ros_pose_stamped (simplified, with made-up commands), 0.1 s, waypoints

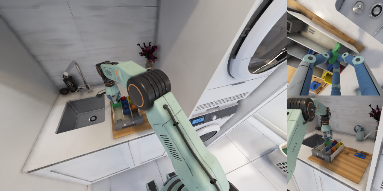R 561 230 105, -4 -2 -100, 100 1 -4, 6, tips 0 -15 146, 6 7 143, -6 7 143. Base. Head -18 43. Camera 51 184 609, 69 -22 -69, -31 -95 0
pose: {position: {x: 0.5607, y: 0.2304, z: 0.1045}, orientation: {x: -0.702, y: -0.712, z: 0.020, w: 0.006}}
gripper: {position: 0.0064}
thumb: {thumb_x: 0.0000, thumb_y: -0.0147, thumb_z: 0.1463}
index: {index_x: 0.0056, index_y: 0.0075, index_z: 0.1429}
middle: {middle_x: -0.0060, middle_y: 0.0075, middle_z: 0.1429}
base: {forward: 0.0000, left: 0.0000, turn_left: 0.000}
head: {pan: -0.315, tilt: 0.759}

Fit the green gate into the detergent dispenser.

pose: {position: {x: 0.5609, y: 0.2305, z: 0.0949}, orientation: {x: -0.702, y: -0.712, z: 0.018, w: 0.002}}
gripper: {position: 0.0038}
thumb: {thumb_x: 0.0000, thumb_y: 0.0062, thumb_z: 0.1344}
index: {index_x: -0.0094, index_y: -0.0075, index_z: 0.1299}
middle: {middle_x: 0.0100, middle_y: -0.0075, middle_z: 0.1299}
base: {forward: -0.0003, left: -0.0002, turn_left: 0.000}
head: {pan: -0.300, tilt: 0.756}
